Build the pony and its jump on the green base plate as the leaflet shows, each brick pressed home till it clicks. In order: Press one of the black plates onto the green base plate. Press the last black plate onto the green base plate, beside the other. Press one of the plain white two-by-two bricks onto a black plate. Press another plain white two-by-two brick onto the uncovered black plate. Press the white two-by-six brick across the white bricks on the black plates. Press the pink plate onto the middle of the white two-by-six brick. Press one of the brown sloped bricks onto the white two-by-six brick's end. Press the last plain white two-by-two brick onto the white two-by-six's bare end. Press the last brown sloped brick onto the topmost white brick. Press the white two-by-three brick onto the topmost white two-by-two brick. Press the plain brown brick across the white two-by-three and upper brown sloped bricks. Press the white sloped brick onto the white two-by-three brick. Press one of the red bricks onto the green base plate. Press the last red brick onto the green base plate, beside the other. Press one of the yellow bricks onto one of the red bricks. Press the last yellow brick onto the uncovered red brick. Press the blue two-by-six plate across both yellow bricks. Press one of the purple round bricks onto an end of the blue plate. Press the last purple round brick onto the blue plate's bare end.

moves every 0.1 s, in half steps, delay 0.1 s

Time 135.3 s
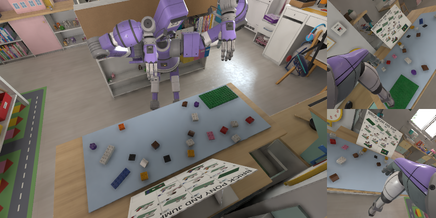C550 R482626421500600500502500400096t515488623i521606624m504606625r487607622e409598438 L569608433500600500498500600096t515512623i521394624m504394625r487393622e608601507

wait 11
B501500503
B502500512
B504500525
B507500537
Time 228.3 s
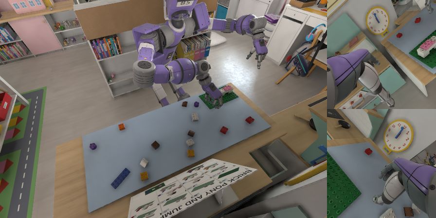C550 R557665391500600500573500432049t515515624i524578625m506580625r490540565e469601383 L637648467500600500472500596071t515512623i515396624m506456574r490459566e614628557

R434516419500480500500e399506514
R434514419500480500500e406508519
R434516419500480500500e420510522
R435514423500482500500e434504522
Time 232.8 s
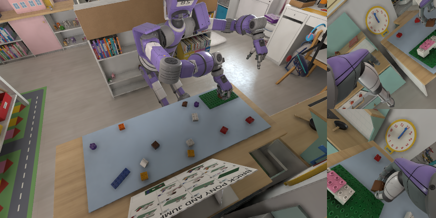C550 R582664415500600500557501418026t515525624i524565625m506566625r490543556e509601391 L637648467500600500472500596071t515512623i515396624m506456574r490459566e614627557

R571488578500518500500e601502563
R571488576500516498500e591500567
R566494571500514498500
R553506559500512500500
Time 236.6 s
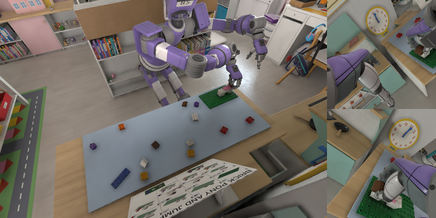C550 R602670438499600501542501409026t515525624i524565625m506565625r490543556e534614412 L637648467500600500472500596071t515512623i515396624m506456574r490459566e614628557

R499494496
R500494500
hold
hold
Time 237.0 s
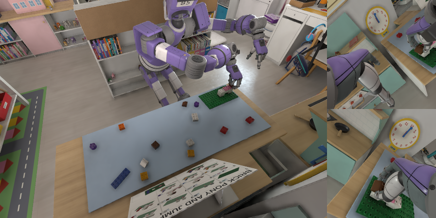C550 R602669438499600502542502409026t515525624i524565625m506566625r490543556e534614411 L637648467500600500472500596071t515512623i515396624m506456574r490459566e614628557

hold
R504498503498500500500
R505500507
R503506505498500502500
R500512500
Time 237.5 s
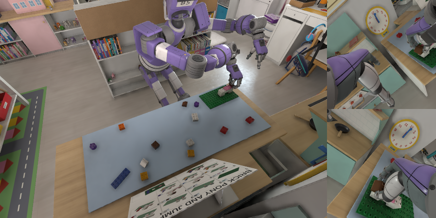C550 R603669438499600501542501409026t515525624i524565625m506566625r490543556e535614412 L637648467500600500472500596071t515512623i515396624m506456574r490459566e614628557

R500510500
R498510500
hold
hold
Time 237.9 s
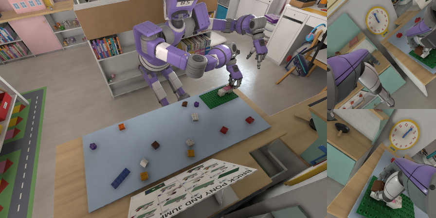C550 R603670438499600500542500409026t515525624i524565625m507566625r490543556e535614413 L637648467500600500472500596071t515512623i515396624m506456574r490459566e614628557

R500506500t502516496i499492498m500493498
R500502500t500499500i500499500m500499500
R500500500i500501500m500501500
R500494500t500499500i500502500m500502500
R500480500t500499500i500502500m500502500
R495468495500496498500t500498500i500503500m500502500e494476489
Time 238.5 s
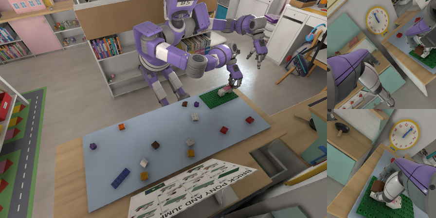C550 R603668438499600500542501409031t515522624i524568626m507568625r490543556e535613413 L637648467500600500472500596071t515512623i515396624m506456574r490459566e614628557

R478468474500488500500t500493500i500508500m500508500r500499504e473472465
R461476451500478500500t500491500i500511500m500511500r500498506e447478441
R448490431500470500500t500494500r500498508e421488425
R438500421500466500500e399492419
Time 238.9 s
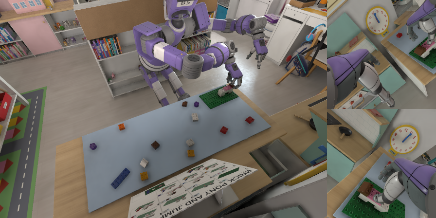C550 R595663429500600499555500417049t515514624i524578626m507578625r490541562e524608401 L637648467500600500472500596071t515512623i515396624m506456574r490459566e614628557

R434506419502464500500r500500504e385498423
R438508421502464500500r500500502e384496437
R439508425500464500500
R441506428500464500500
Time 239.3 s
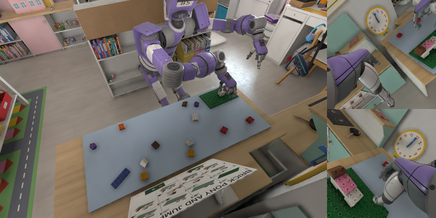C550 R581664412500600500576500435051t515514624i524579626m507580625r490540566e499608387 L637648467500600500472500596071t515512623i515396624m506456574r490459566e614628557

R443506428500462500500
R443508428500462500500e393496485
R444508432500464500500e400492492
R444506430500464500500e407496499
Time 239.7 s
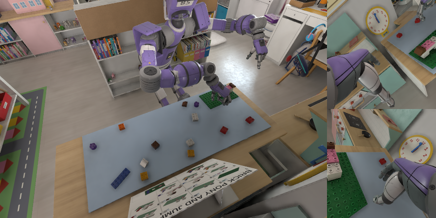C550 R569666396500600499591500459051t515514624i524579626m507580625r490540566e475607383 L637648467500600500472500596071t515512623i515396624m506456574r490459566e614628557

R444506430502462500500e414498505
R445506428500462500500e430492507
R444508430500464500500
R443506426500462500500
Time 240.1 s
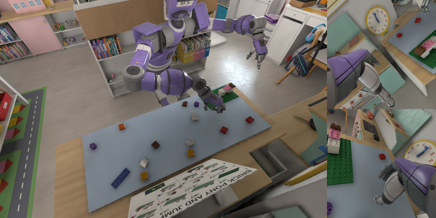C550 R557667381500600500599500486051t515514624i524579626m507580625r490540566e459607384 L637649467500600500472500596071t515512623i515396624m506456574r490459566e614628557

R443506426500462500500
R441508426500462500500
R439508425500462500500
R437508423500462502500
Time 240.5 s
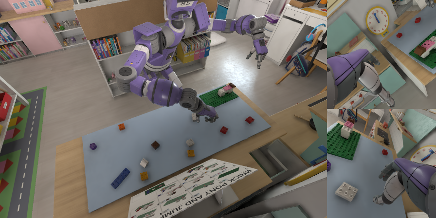C550 R544668365501600500599499514051t515514624i524579626m507580625r490540566e452610386 L637648467500600500472500596071t515512623i515396624m506456574r490459566e614628557

R437508423500462502500
R439510424500464500500e523508496
R448514435498470500500
R456518444498476500500
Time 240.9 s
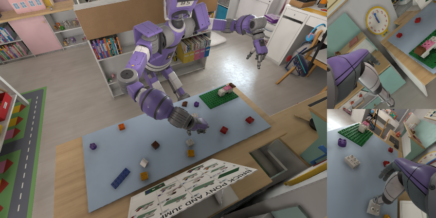C550 R531670349501600500592499539051t515514624i524579626m507580625r490540566e456612385 L637648467500600500472500596071t515512623i515396624m506456574r490459566e614628557

R473526467500486502500
R488528484
R497518495
hold
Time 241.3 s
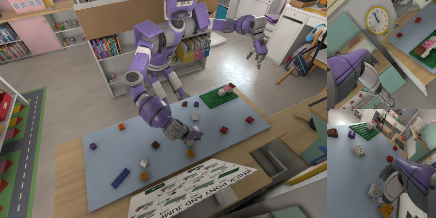C550 R527675344500600501590499544051t515514624i524579626m507580625r490540566e460615384 L637649467500600500472500596071t515512623i515396624m506456574r490459566e614628557

hold
R500500500
R500504498t500503500i500497500m500497500
R500518498t500505500i500495500m500495500
R500532500498498500500t500505500i500494500m500495500
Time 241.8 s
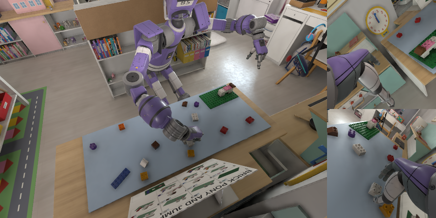C550 R527677344500600500590500544046t515516624i524577626m507577625r490540566e461616384 L637648467500600500472500596071t515512623i515396624m506456574r490459566e614628557

R500532500t500505500i500494500m500495500
R500522498t500504500i500494500m500495500
R502512500t500504500i500494500m500495500
Rt500504500i500494500m500495500
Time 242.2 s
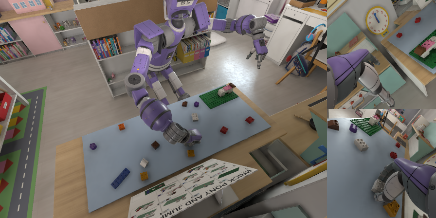C550 R527682344500600500589500545034t515521624i524569626m507571625r490540566e462618385 L637648467500600500472500596071t515512623i515396624m506456574r490459566e614628557

Rt500504500i500494500m500495500
Rt500502500m500495500
Rt501500500i500499499m500495500
Rt501508499i499495499m499498499
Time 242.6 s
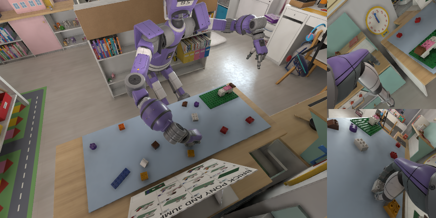C550 R527682344500600500589500545029t515521625i524565626m507566626r490540566e462618385 L637648467500600500472500596071t515512623i515396624m506456574r490459566e614628557

Rt502521495i498490497m499493497r500500498
Rt503532489i498485495m499489494r500500497
Rt503533488i498483494m500487494
Ri498482494m500486494r500500497
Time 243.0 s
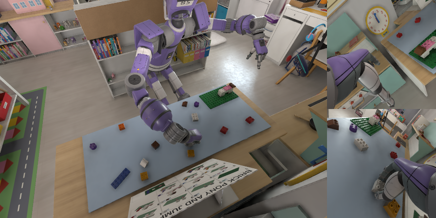C550 R527682344500600500589500545026t515525624i524565626m506566625r490540563e462618385 L637648467500600500472500596071t515512623i515396624m506456574r490459566e614628557

R500496500m499485494r500500497
R500480502500502500500
R505462507500508500500r500501497
R520456527500518502500e467470503
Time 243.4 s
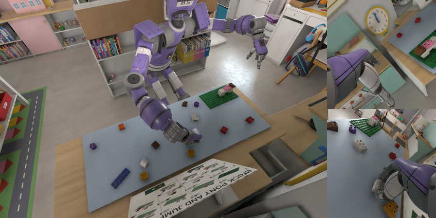C550 R528678345500600499591500542026t514525624i525565626m506566625r490541560e459616385 L637648467500600500472500596071t515512623i515396624m506456574r490459566e614628557

R533460550500526502500e459468506
R542470565500532500500r500501498e456476509
R547480572500536498500e464482508
R548488570502536498500e477484506
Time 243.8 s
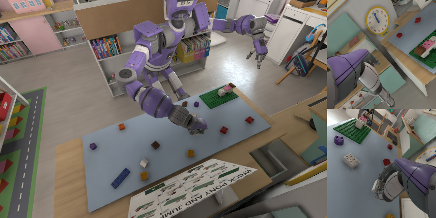C550 R536671357499600499598501521026t514525624i525565626m506566625r490542557e451611386 L637649467500600500472500596071t515512623i515396624m506456574r490459566e614628557

R548490570502536498500r500501499
R546490568502536500500
R544488566500536500500
R542490565500536498500
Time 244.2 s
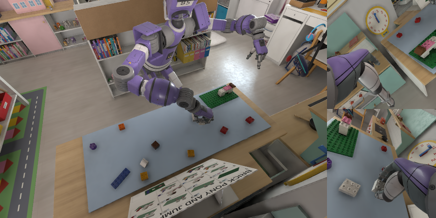C550 R546669372499600499600501494026t514525624i525565626m506566625r490543556e451607386 L637648467500600500472500596071t515512623i515396624m506456574r490459566e614628557

R543490563502536498500
R543490561502538500500e538492490
R541490559500536500500e548492489
R543490561500536498500e560494489
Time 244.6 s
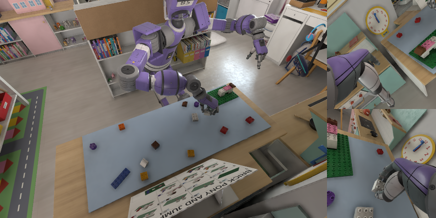C550 R555667386499600500595501467026t514525624i525565626m506566625r490543556e459606384 L637648467500600500472500596071t515512623i515396624m506456574r490459566e614628557

R543490561500538498500e568500491
R543490563500538500500
R543490563500536500500
R542490565500536500500
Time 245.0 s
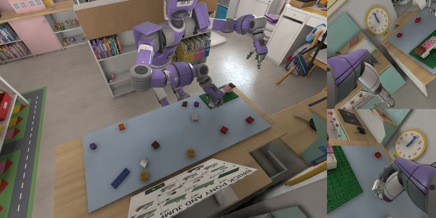C550 R565665400500600500582500443026t514525624i525565626m506566625r490543556e476606383 L637648467500600500472500596071t515512623i515396624m506456574r490459566e614628557

R544490566500536500500e604498510
R548490568500536500500e612494520
R548490570500536500500e615496530
R549490575500536500500e619500543
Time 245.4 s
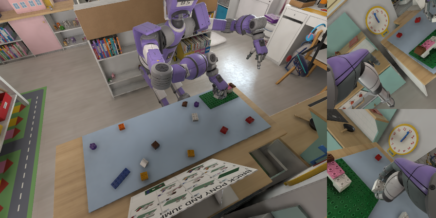C550 R574662414500600500564500423026t514525624i525565626m506566625r490543556e499606387 L637648467500600500472500596071t515512623i515396624m506456574r490459566e614628557

R547494572500534500500e610504550
R541508559500528500500t505532489i496481494e587512548
R531522545500522500500e564518541
R516528527500514500500
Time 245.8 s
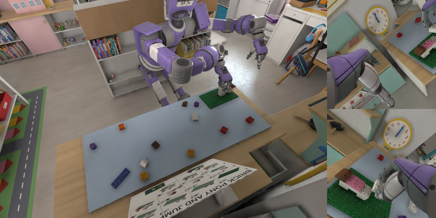C550 R583664428500600500545500411026t515525624i523565626m506565625r490543556e519608397 L637648467500600500472500596071t515512623i515396624m506456574r490459566e614628557

R505528509
R500516500
R500506500
hold
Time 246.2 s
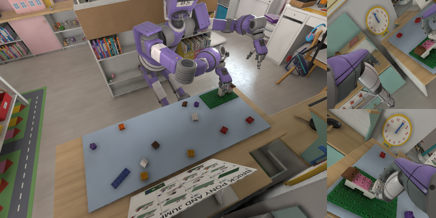C550 R584667429500600500543500410026t515525624i523565626m506565625r490543556e521611398 L637648467500600500472500596071t515512623i515396624m506456574r490459566e614628557

hold
R506502503502498498500
R511504508
R507504505500498498500t503532488i498481493m500486494
hold
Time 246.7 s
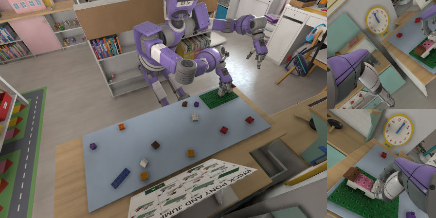C550 R586668430501600501544501410026t515525624i523565626m506565625r490543556e521611399 L637648467500600500472500596071t515512623i515396624m506456574r490459566e614628557

R500504500
R502506500
hold
R502502498
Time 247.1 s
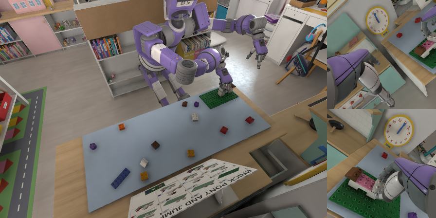C550 R586669430501600501544500410025t514524624i523564626m506565625r490543556e521612399 L637648467500600500472500596071t515512623i515396624m506456574r490459566e614628557

hold
R503502496
R500502500
R499502504
R497502506
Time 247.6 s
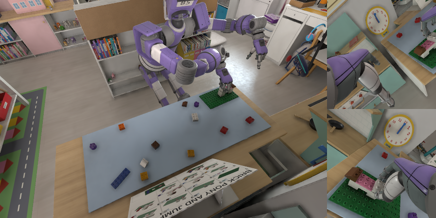C550 R586669430501600501544500410025t514524624i523564626m506565625r490543556e521612399 L637648467500600500472500596071t515512623i515396624m506456574r490459566e614628557

hold
R500504502
R501506496
R501514496
